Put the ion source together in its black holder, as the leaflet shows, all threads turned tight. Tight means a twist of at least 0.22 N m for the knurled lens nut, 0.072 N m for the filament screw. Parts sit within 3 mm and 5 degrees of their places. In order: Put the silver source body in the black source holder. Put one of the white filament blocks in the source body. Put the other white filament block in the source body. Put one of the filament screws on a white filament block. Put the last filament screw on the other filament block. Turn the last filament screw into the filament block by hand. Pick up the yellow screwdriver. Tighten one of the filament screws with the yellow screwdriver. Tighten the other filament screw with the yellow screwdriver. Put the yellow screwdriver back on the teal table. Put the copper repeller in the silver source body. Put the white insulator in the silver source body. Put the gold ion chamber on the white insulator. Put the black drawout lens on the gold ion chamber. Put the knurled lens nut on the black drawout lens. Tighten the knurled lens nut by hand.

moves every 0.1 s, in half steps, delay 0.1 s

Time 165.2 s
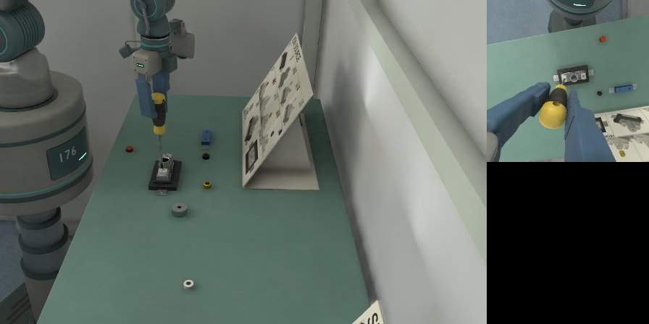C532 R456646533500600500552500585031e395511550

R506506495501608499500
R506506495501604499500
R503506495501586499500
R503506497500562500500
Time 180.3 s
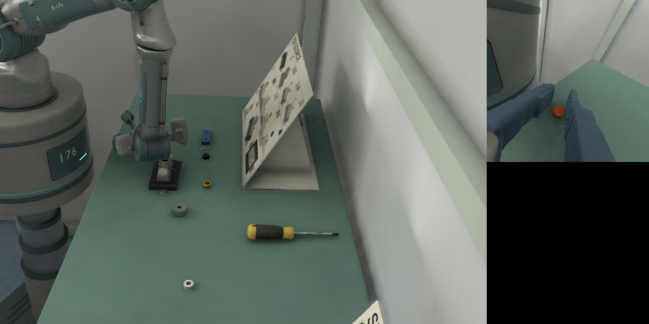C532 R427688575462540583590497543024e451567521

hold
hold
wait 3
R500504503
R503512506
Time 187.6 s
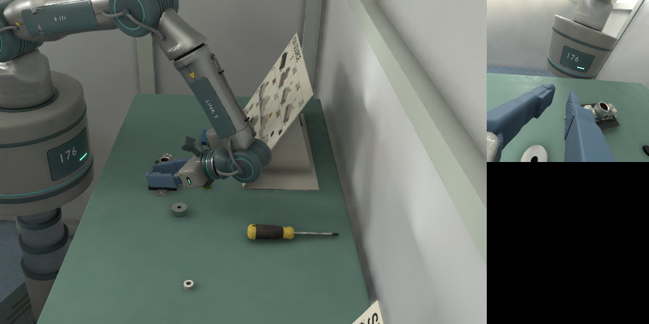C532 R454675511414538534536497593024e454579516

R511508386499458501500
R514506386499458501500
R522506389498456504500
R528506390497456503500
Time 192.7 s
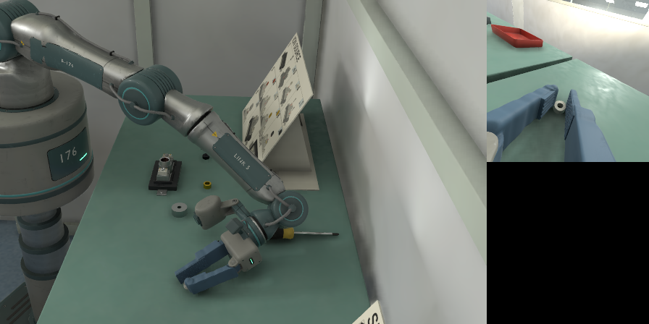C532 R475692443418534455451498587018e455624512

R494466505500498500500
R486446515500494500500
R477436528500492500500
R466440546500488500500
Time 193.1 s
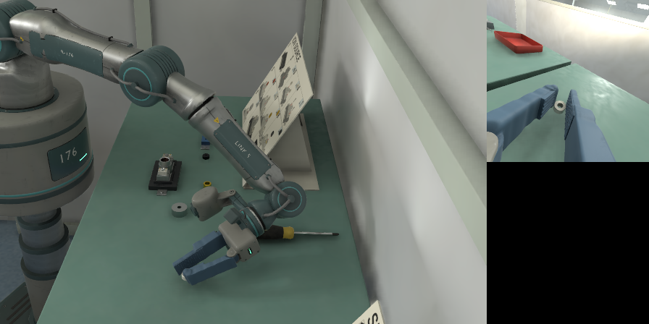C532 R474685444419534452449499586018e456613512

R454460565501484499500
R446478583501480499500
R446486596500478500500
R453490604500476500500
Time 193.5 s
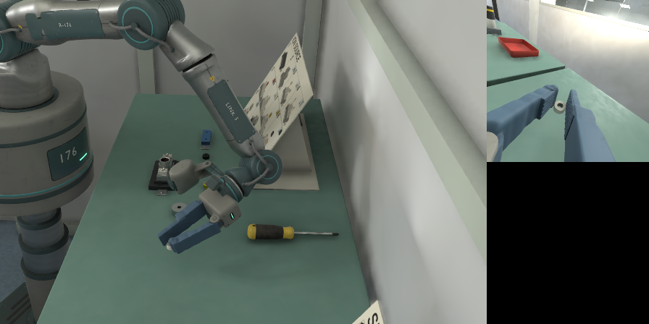C532 R464678457426534442438499578018e456585518

R461492607501474501500
R468490609501474501500
R474490612501474501500
R479490612501474499500
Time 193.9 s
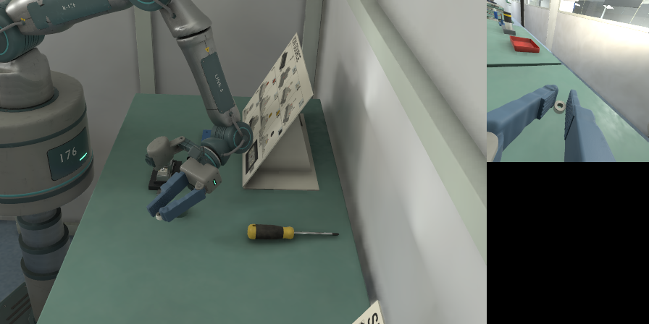C532 R457676481441534427422499563018e457568538

R484490614501474499500
R489492614500474500500
R492492614501474501500
R494492613501474501500
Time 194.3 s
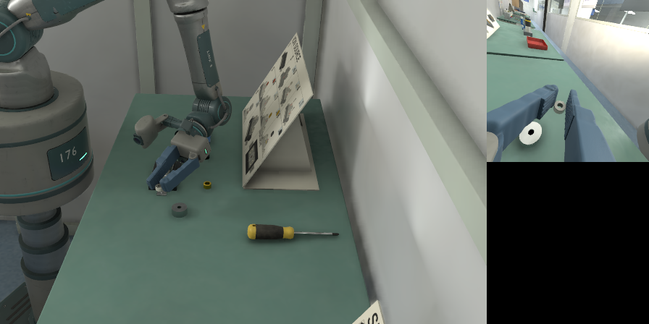C532 R454674501454534418413499549018e457562553

R494490613500474500500
R494494613500474500500
R494496610500474500500
R495502593501478501500
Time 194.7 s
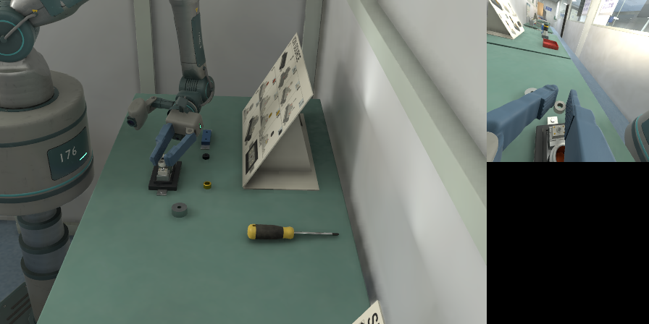C532 R453673524470534411405499531018e454559575

R495510561501486501500
R497514530
R499512511501498499500
R500506506
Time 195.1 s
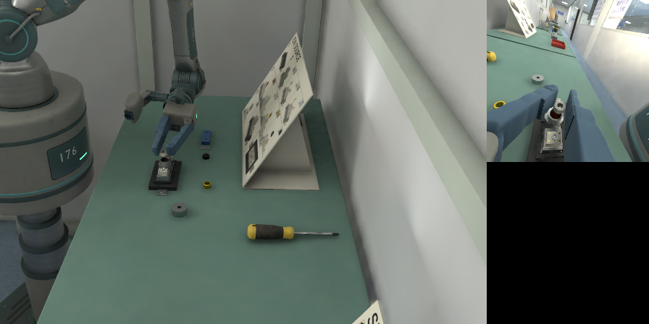C532 R453675535478534409403498523018e451560589

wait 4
R497498500
hold
hold
hold
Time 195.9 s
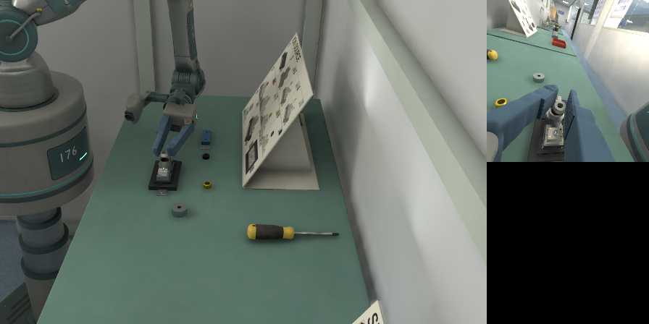C532 R453676536479534409403499522018e451560590

hold
R499498496
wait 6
R497504497
R499508496
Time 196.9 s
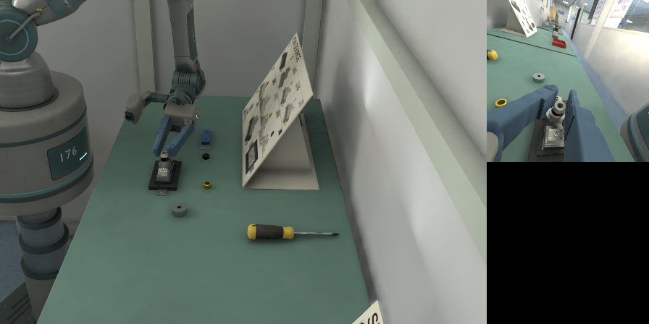C532 R453676535479534409403499522018e451561589

R499510496
R499508499
R499506499
R499504499
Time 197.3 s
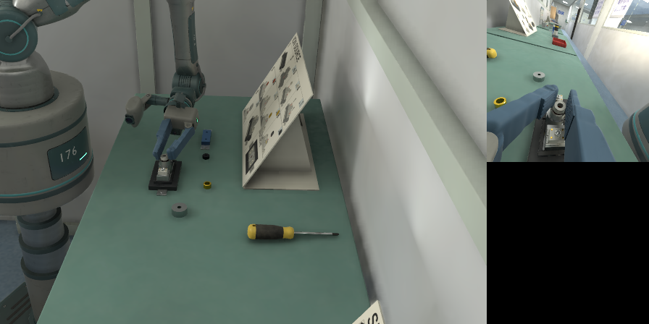C532 R453678535479534409403499522018e452563589

hold
R497502500
hold
hold
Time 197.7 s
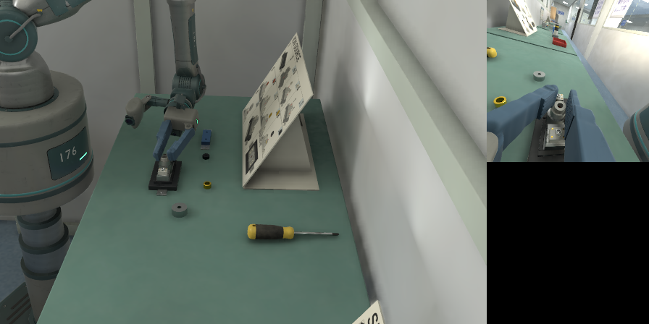C532 R453678535479534408403499522018e452563589

R497500500
R497498500501500499510
R497498500500500500505
hold
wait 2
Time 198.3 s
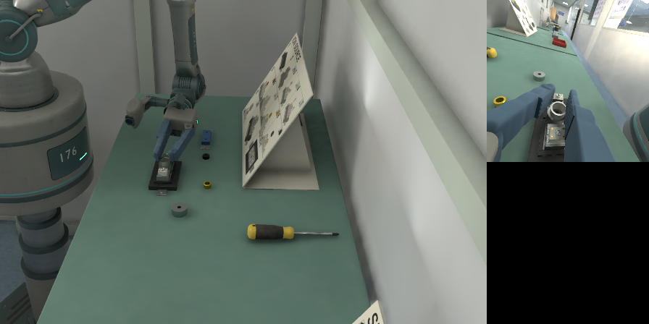C532 R453678535479533408403499522024e452563590

hold
R497498500
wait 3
R500486497501498499500
R509476495501496499500
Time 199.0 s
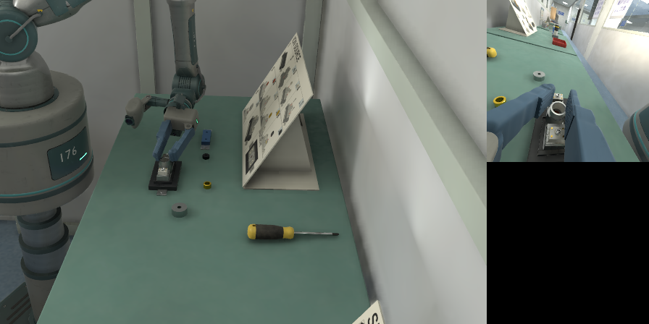C532 R453678535479534408402499522024e452563590

R536480484500490500500
R567494473500484500500
R588510464500478500500
R594520464500476500500
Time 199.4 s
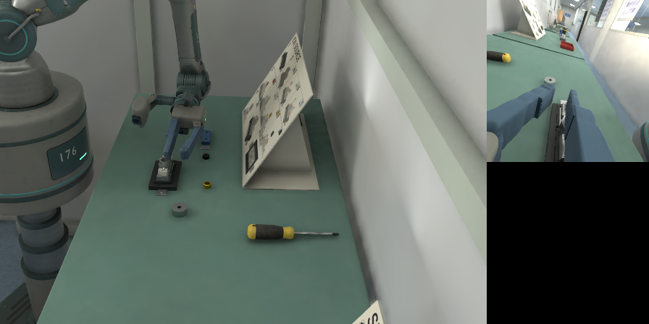C532 R463676531486534407401499514024e452561587

R585534467500478500500
R570546473500482500500
R542542484499488499500
R517530492500492497500
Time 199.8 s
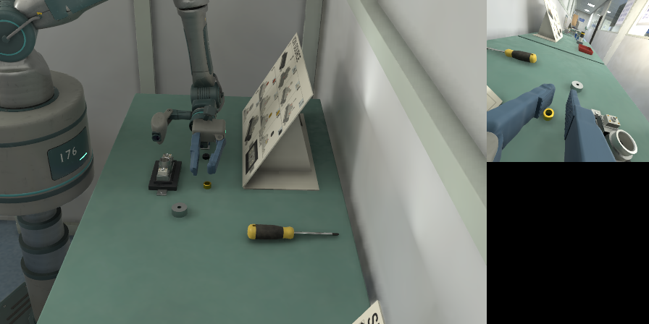C532 R479684525498534406400498501024e457568581

R503516497
R499508499
hold
hold
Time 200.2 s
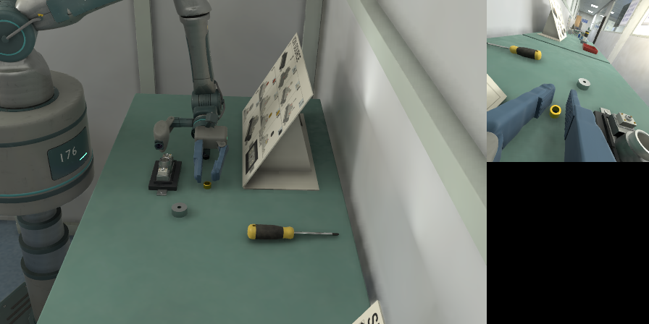C532 R480687525500534406400499499024e459573581

R497498500
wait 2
R500506497
R502512496
R500516497
R499514499
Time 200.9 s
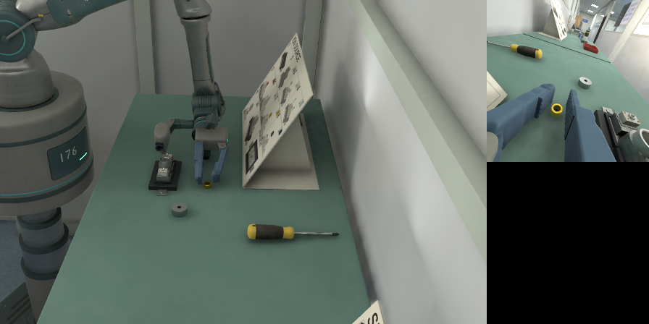C532 R481689525501534406400499499024e459574581

R499510499
hold
hold
R500500497
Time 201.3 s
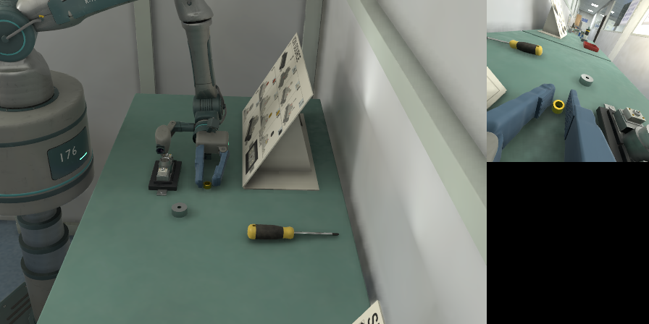C532 R481691525500535406400498500024e460576581

R500500497499498499490
hold
hold
hold
hold
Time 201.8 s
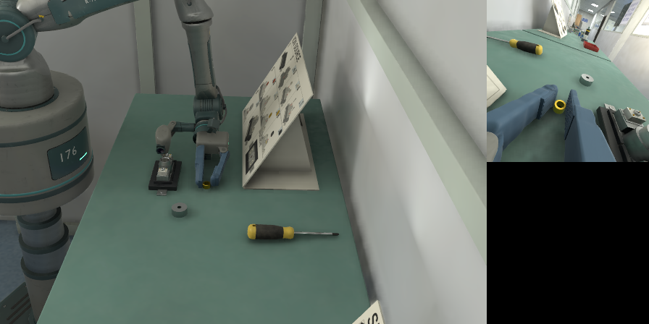C532 R481691525499535406400497499019e460576581

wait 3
R500484497
R496466498
R480440505
R458424513
R431430524499498499500
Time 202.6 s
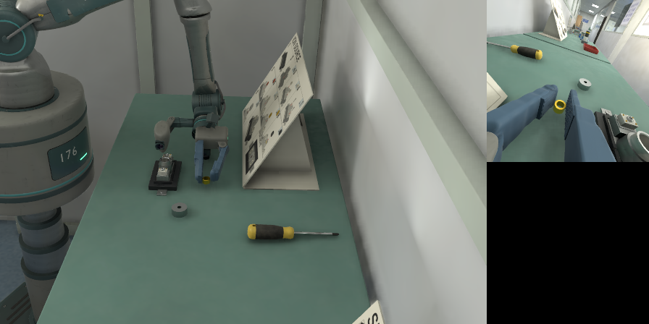C532 R480685525501535406400498498019e458571581

R409450533
R400468535499498501500
R406480533
R431494522500500500500
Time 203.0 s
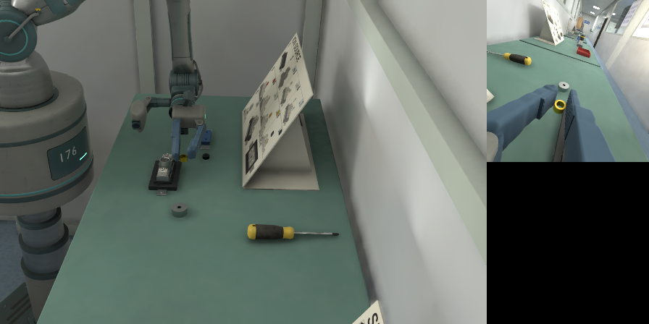C532 R464674531503534406400499496019e450559588

R458506513
R480510505
R490506501
R494502500
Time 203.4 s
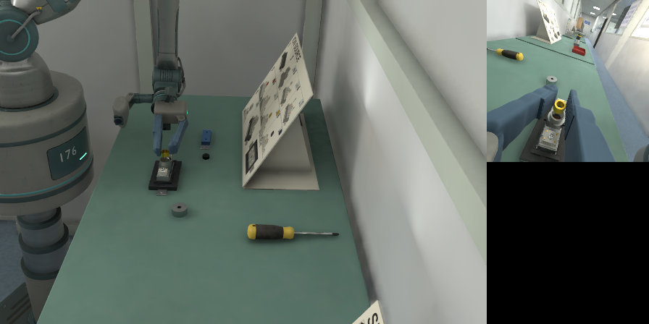C532 R454675534504534406400499496019e448558594

hold
hold
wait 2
R497502500501500501500
R497508500500500503500
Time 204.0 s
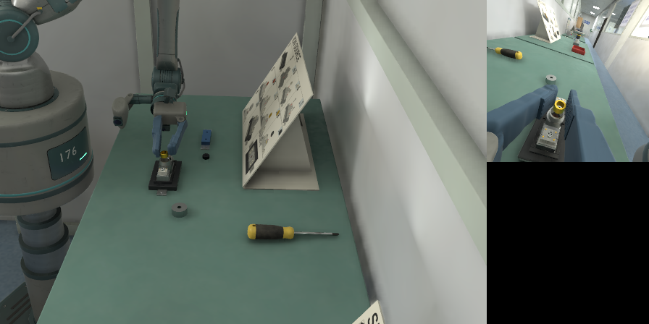C532 R454675534503534406400499496019e448559594

R499512499500500503500
R499512499
R499508499
R497504500
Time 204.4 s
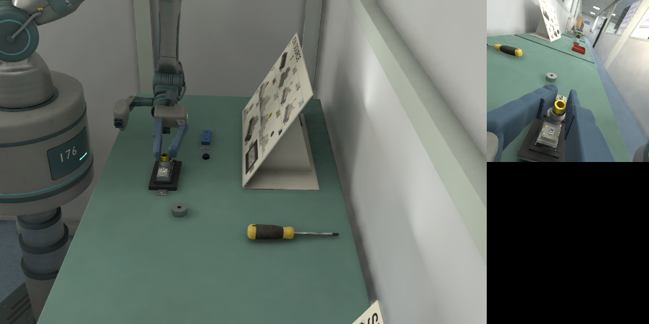C532 R454678534503534406400497496019e449561594

R497502500500500500500
hold
hold
R499500499500500500510
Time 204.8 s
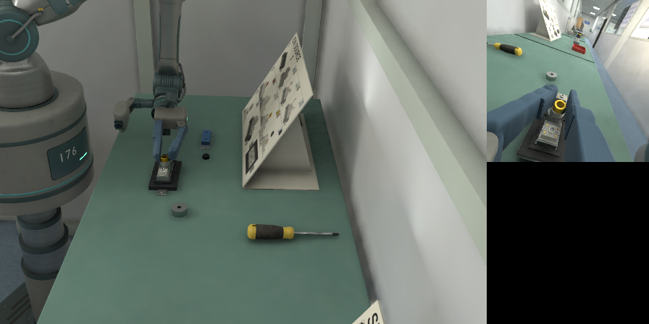C532 R454678534503534406400497496019e450562595

R499498499500500500505
hold
hold
R497498500
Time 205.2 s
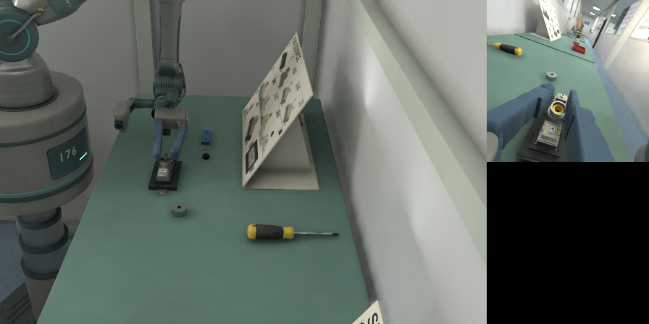C532 R454678534503534406400497496024e450562595

R496498498
hold
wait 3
R501484504500498500500
R509474513500496500500
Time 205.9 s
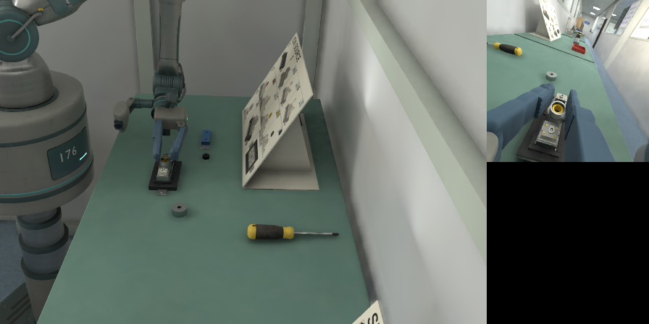C532 R454678534503534406400497496024e450562595

R533480537501490499500
R559498560501482499500
R576512577500476497500
R579522580500474497500
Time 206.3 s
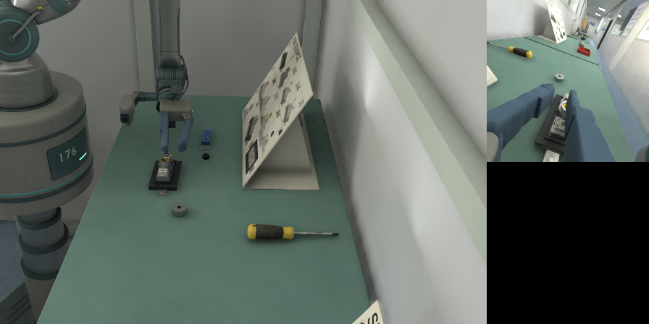C532 R463676543511535407401497487024e446560601

R572534575500476497500
R563544564500478497500
R539542540501486499500
R517534517500492500500
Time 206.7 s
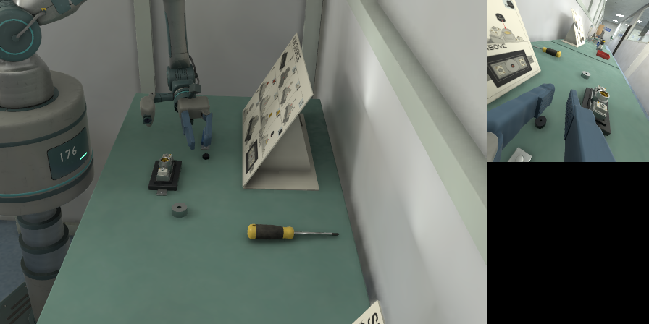C532 R476682556524534409404498474024e446567607

R504520502
R500510500
hold
R497500500
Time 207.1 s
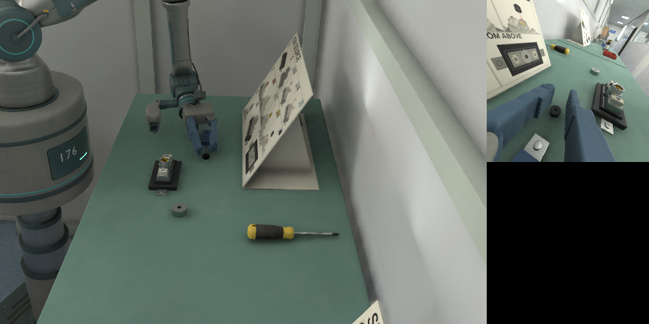C532 R478687559527534410404498471024e447572609

hold
hold
hold
R500504497
R502512496
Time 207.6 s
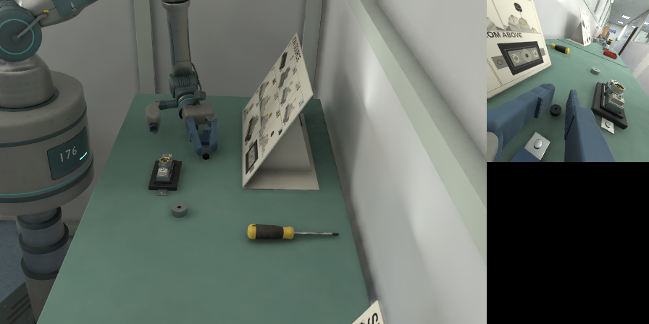C532 R478688559527534410405498470024e447573609

R502516496
R500514497
R499510499
R500504500
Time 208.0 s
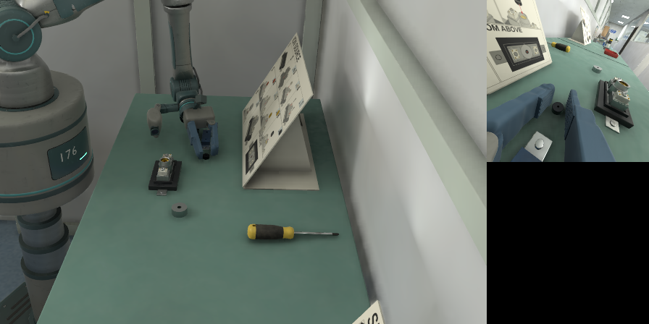C532 R479691558527534410404498470024e448576609

hold
hold
hold
R499498499501500499490
hold
